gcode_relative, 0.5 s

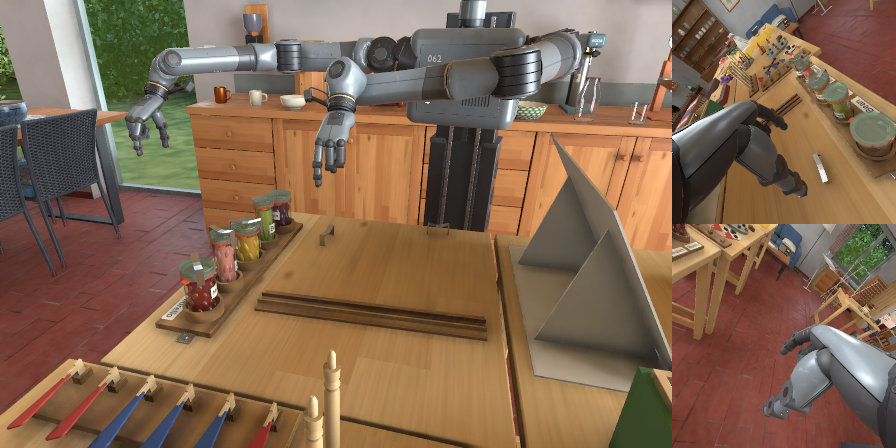R 488 -746 168, 0 0 -100, 100 -9 0, 51, tips 17 0 124, 28 92 125, 6 44 75, -13 40 66. L 497 -195 167, 0 0 -100, -97 -23 0, 57, tips 17 4 124, 28 -94 125, 6 -44 75, -13 -40 67. Base. Camera 1310 216 458, -82 -40 -41, -43 90 0

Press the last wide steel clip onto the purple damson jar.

T1 G91 G1 X0.0 Y0.0 Z0.0 A0.0 B0.0 C0.0 S51.6
T2 G91 G1 X-0.5 Y-0.5 Z-90.2 A0.0 B0.0 C0.0 S56.6
T2 M100 (thumb) 0.0 2.9 -1.6
T2 M100 (index) -0.1 -6.4 -1.0
T2 M100 (middle) 0.0 0.0 1.0
T2 M100 (ring) -0.1 0.1 0.9
